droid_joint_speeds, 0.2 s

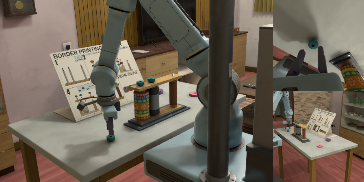R joints -23 31 6 132 -15 21 152, 389 178 48, 0 0 -100, 87 -49 0, 38. Torso joints 498. Base. Camera -436 779 489, 71 -64 -30, -68 -73 -5

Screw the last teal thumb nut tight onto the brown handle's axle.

[-0.18, 0.23, -0.23, 0.01, 0.37, -0.30, -0.22, 0.48, 0.000, 0.000, 0.000, 0.00]
